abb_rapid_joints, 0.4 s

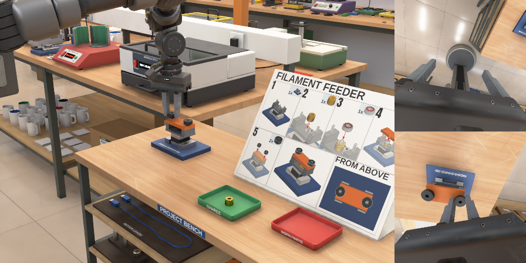R joints 103 23 -126 89 -60 12 -42, 572 -231 107, 0 0 -100, -30 95 0, 24. L joints 127 18 -96 129 -71 31 -156, 373 104 334, 0 0 -100, 0 -100 0, 110. Torso joints 790. Base. Camera -421 -1260 596, 68 64 -36, 68 -73 -1
T_ROB_R: MoveAbsJ [102.9,22.8,-125.6,88.9,-59.6,12.4,-42.0], vmax, fine, tool0;
T_ROB_R: g_MoveTo 24.0;
T_ROB_L: MoveAbsJ [127.3,18.0,-96.0,128.6,-71.0,31.0,-155.9], vmax, fine, tool0;
T_ROB_L: g_MoveTo 110.0;
Set_torso [790.4];
Set_base [0.0,0.0,0.0];

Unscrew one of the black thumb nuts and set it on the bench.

T_ROB_R: MoveAbsJ [103.5,22.3,-126.8,89.0,-58.6,12.8,-100.1], vmax, fine, tool0;
T_ROB_R: g_MoveTo 0.0;
T_ROB_L: MoveAbsJ [127.3,18.1,-96.0,128.6,-71.0,31.0,-156.0], vmax, fine, tool0;
